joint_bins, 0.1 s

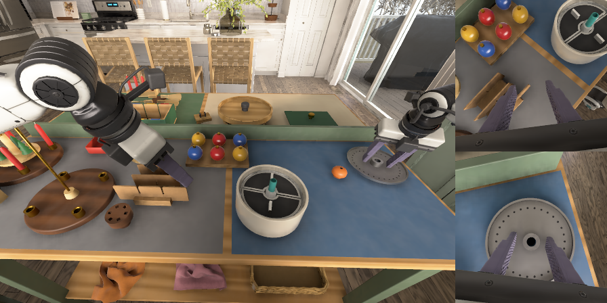R joints 89 58 -92 69 -101 71 37, 609 -491 26, 31 -14 -94, -41 -91 0, 57. L joints 86 46 -68 121 85 -88 -148, 447 113 138, 30 -27 -92, -67 -75 0, 56. Torso joints 325. Base. Head 0 40. Camera 155 0 444, 77 0 -64, 0 -100 0

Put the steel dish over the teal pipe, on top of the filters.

128 128 128 128 128 128 128 33 128 128 128 128 128 128 128 113 128 128 128 128 128 128
